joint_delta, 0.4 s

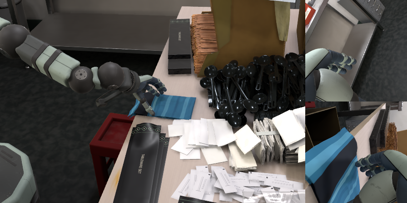R joints 106 89 8 26 -43 -49 -94, 314 -794 15, 30 -47 -83, 87 48 5, 79, tips 15 -4 104, 17 86 105, 3 88 105, -11 88 102. L joints 142 -5 47 89 46 -15 5, 552 -14 171, 0 0 -100, -100 0 0, 81, tips 13 10 103, 18 -89 104, 3 -89 105, -11 -90 102. Torso joints 574. Camera -459 -1480 725, 61 55 -56, 63 -77 -7

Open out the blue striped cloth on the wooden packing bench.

R497507484442425442636468t497517501i500483501m500483501r500483500 L501501500501500500500500
